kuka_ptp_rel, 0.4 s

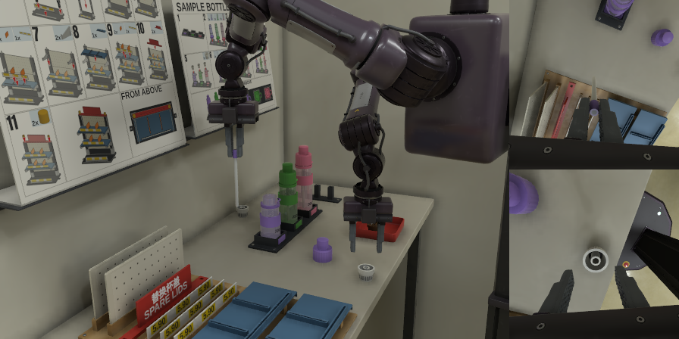R joints 78 -1 -114 110 -71 -20 -102, 240 40 87, 0 0 -100, -85 -53 0, 51. L joints 126 31 -128 96 -69 27 87, 519 188 315, 0 0 -100, -89 -45 0, 11. Torso joints 880. Base. Camera -309 1111 632, 61 -74 -28, -77 -63 -3

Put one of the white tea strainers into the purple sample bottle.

R: PTP_REL {A1 -2.68, A2 -0.32, A3 -3.14, A4 -3.30, A5 3.32, A6 -2.30, A7 -3.02}
L: GRIP(8.6)
